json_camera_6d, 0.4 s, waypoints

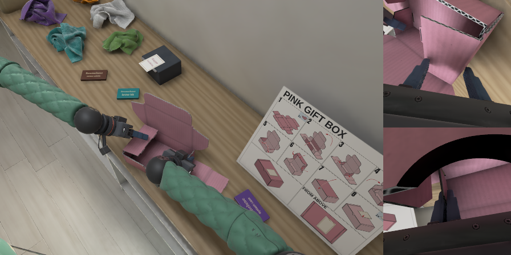R -7 114 1126, 43 -8 90, -81 -48 34, 3. L -196 32 1134, 65 26 71, -72 -8 69, 65. Base. Camera 1037, 0 -58 -82
{"right": {"position": [-0.007, 0.114, 1.126], "rotation": [-0.403, 0.874, 0.270, -0.808, -0.479, 0.344], "gripper": 0.003}, "left": {"position": [-0.196, 0.032, 1.134], "rotation": [-0.235, 0.962, -0.139, -0.718, -0.076, 0.692], "gripper": 0.065}, "base": [0.000, 0.000, 0.000]}

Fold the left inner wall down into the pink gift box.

{"right": {"position": [-0.007, 0.119, 1.132], "rotation": [-0.410, 0.877, 0.249, -0.811, -0.476, 0.341], "gripper": 0.000}, "left": {"position": [-0.195, 0.044, 1.152], "rotation": [-0.309, 0.948, -0.074, -0.787, -0.211, 0.579], "gripper": 0.051}, "base": [0.000, 0.000, 0.001]}
